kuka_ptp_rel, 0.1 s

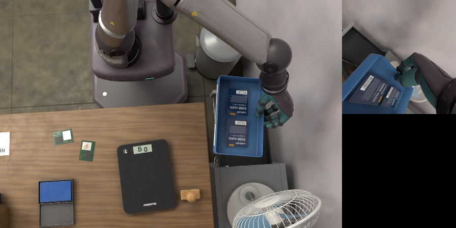R joints -95 16 -34 97 -14 43 -19, 325 410 437, 43 -37 -82, 22 93 -30, 0, tips 16 41 124, 21 54 126, 4 55 123, -13 53 120, -28 53 109. Torso joints 532. Camera 422 146 1250, -14 1 -99, 6 100 0

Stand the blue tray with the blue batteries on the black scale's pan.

PTP_REL {A1 0.74, A2 -0.98, A3 -1.69, A4 0.97, A5 -0.50, A6 0.28, A7 0.68}
GRIP(0.1)
